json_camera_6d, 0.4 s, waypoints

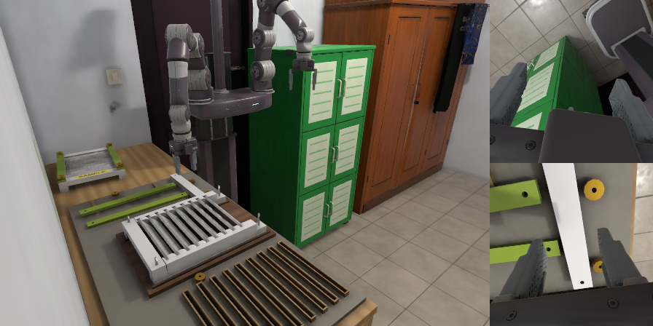R -232 24 1196, 2 92 40, 80 -26 54, 56. L 267 -355 1414, 2 92 39, -99 -5 16, 94. Base. Camera 592, -2 -92 -39
{"right": {"position": [-0.232, 0.024, 1.196], "rotation": [-0.602, -0.307, 0.737, 0.798, -0.260, 0.543], "gripper": 0.056}, "left": {"position": [0.267, -0.355, 1.414], "rotation": [-0.161, 0.391, -0.906, -0.987, -0.046, 0.156], "gripper": 0.094}, "base": [0.000, 0.000, 0.000]}

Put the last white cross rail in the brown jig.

{"right": {"position": [-0.232, 0.091, 1.226], "rotation": [-0.601, -0.306, 0.738, 0.799, -0.259, 0.544], "gripper": 0.056}, "left": {"position": [0.267, -0.354, 1.413], "rotation": [-0.161, 0.391, -0.906, -0.987, -0.044, 0.156], "gripper": 0.094}, "base": [0.000, 0.000, 0.000]}
